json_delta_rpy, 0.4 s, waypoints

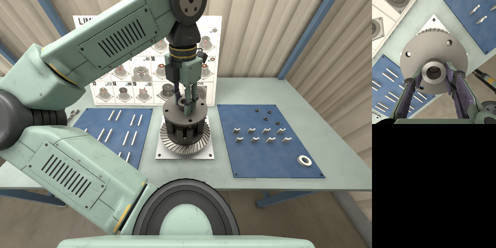R 547 8 189, 0 0 -100, -71 -70 0, 46. Base. Head 0 50. Camera 234 0 459, 64 0 -77, 0 -100 0

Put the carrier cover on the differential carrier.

{"arm": {"position": {"x": 0.0, "y": 0.0, "z": -4.0}, "rotation": {"roll": -0.1, "pitch": -0.2, "yaw": -0.1}, "grip": 0.25}, "base": {"forward": -0.2, "left": 0.3, "turn_left": 0.0}, "head": {"pan": -0.3, "tilt": -0.1}}
